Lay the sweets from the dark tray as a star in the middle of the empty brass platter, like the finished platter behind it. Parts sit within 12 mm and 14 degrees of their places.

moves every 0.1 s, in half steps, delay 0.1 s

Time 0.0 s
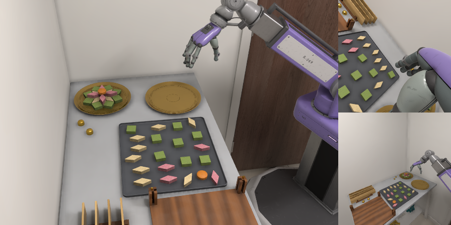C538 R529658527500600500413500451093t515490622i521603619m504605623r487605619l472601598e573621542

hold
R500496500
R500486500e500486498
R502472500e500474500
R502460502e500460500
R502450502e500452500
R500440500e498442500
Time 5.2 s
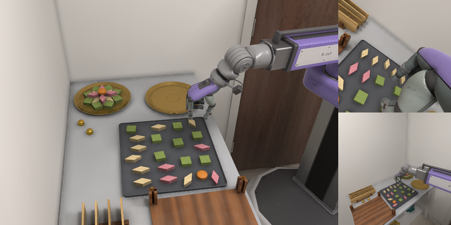C538 R522684471500600500400500496017t515522622i515572623m507536587r491531579l482532570e572635488

R495598449500512500500
R494598451500512502500
R494600453500512502500
R494594457500510500500
R495584463498508500500
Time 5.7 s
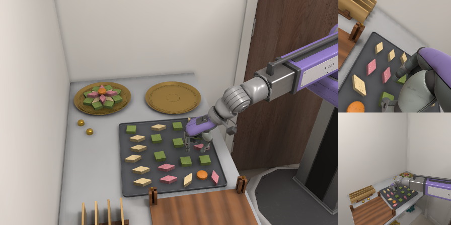C538 R520709459500600501400500506016t515523622i515572623m507536587r491531579l482532571e569656474

R497568472498506500500
R498550480500506500500
R499530488500504500500
hold
hold
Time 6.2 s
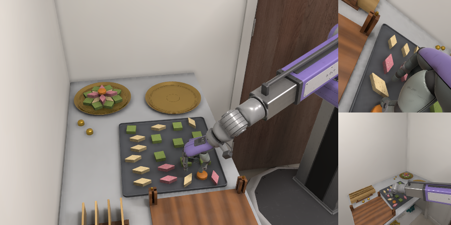C538 R520721454500600500401500510016t515523622i515572623m507536587r491531579l482532571e568666469

hold
hold
R500498502
hold
R500498504
R500496504
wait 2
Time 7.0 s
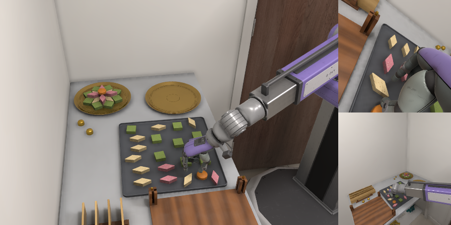C538 R519720454500600500401500510016t515523622i515572623m507536587r491531579l482532571e568665469

hold
R489518493
R475536484
R477542484
R490534495
R502530502
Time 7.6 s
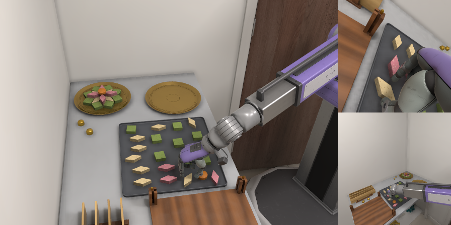C538 R516727451500600500401500510016t515523622i515572623m507536587r491531579l482532571e564672466

R502526502
R502518502
hold
hold
R500504502
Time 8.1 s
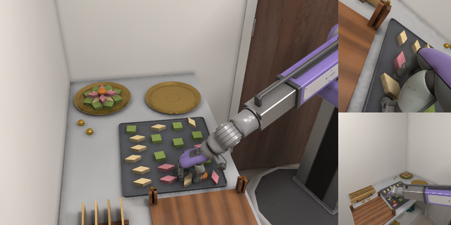C538 R516731451500600500401500510016t516523622i515572623m507536587r491531579l482532571e564674466

hold
R500500502
R500496502t499499501
R500492502
hold
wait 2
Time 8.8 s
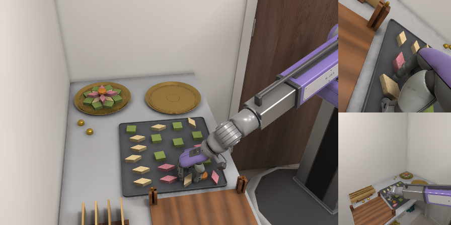C538 R516730451500600500401500510017t515522623i515572623m507536587r491531579l482532571e564674466

Rt501503500i500497500
Rt500507499i500493499
hold
Rt500506500i500495500
Rt500504500i500499500
Rt500503499i500501500m500500499r500500498
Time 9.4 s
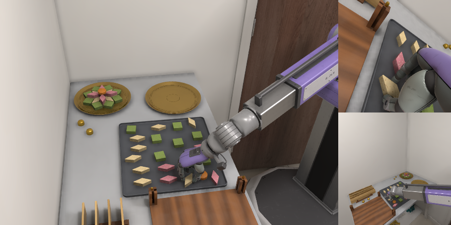C538 R516730451500600500401500510008t515528622i515566623m507536587r491531579l482532571e564674466

R500492502t501506497i501495499m500498496r501499496l501500497
R500482502t501506498i501493499l502499496
R499466508t501508498i502490498m500498496r500499496
R498454520i501491498m500498496r500499496l502499496
R493454550500502500500m500498496r500499496l501499496
